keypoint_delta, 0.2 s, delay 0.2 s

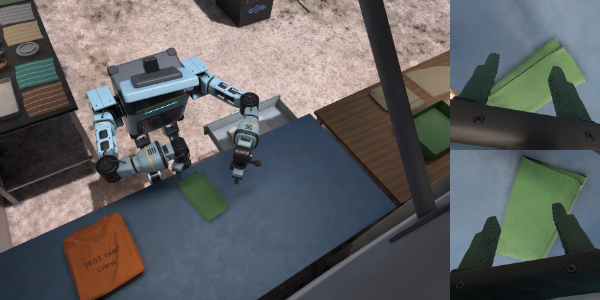R -136 1319 751, 0 100 0, 33 0 94, 60. L 143 1318 728, 0 100 0, -22 0 -97, 57. Base. Camera 2323, 5 83 56, 100 -6 0

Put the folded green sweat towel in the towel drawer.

R532542534487500508517499494 L475541476482500507520500493
